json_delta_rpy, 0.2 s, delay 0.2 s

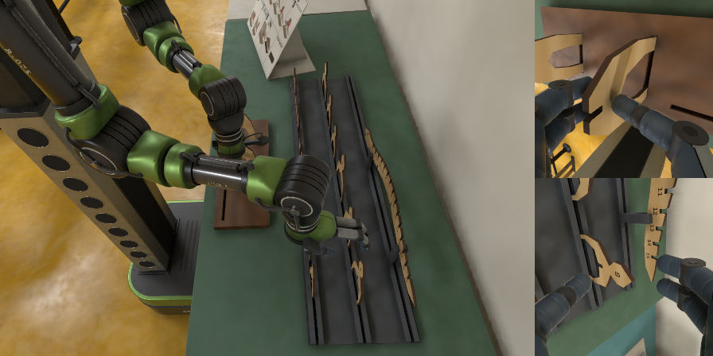R 565 -356 167, 64 1 -77, 77 1 64, 57, tips 0 -38 145, 12 37 146, -12 37 146. L 325 -71 127, -1 46 -89, 0 -89 -46, 14, tips 0 -2 140, 12 -32 147, -12 -33 147. Base. Camera 451 -653 810, -6 59 -80, 100 0 -7

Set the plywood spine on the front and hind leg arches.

{"right": {"position": {"x": 9.5, "y": 13.7, "z": 2.0}, "rotation": {"roll": 0.4, "pitch": 0.6, "yaw": 0.5}, "grip": 0.46}, "left": {"position": {"x": -0.6, "y": -0.8, "z": 19.2}}}
